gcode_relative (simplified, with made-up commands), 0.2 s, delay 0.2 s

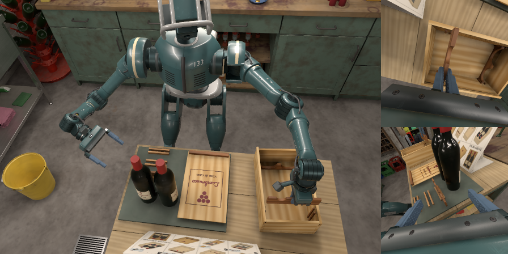R 464 -261 171, 29 82 -50, 94 -33 0, 110. L 589 446 175, -1 0 -100, -100 -7 1, 7. Base. Camera 1056 194 1158, -60 -12 -79, -13 99 -5

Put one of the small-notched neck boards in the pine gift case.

T2 G91 G1 X0.5 Y0.0 Z-12.7 A0.0 B0.0 C0.0 S0.2
